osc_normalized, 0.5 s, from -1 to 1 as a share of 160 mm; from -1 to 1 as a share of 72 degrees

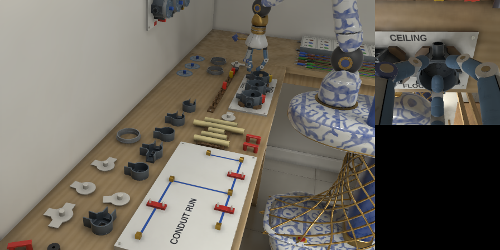R 404 -117 75, 1 0 -100, -51 -86 -1, 27, tips 0 -22 147, 19 11 147, -18 11 146. Base. Camera 255 1476 655, 22 -84 -49, -96 -28 5

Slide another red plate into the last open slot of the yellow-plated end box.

[0.083, -0.042, 0.091, -0.007, 0.000, 0.355, 0.57, 0.000, -0.008, 0.004, 0.000, 0.000, 0.000, -0.007, 0.003, -0.001, 0.000, 0.000, 0.000]
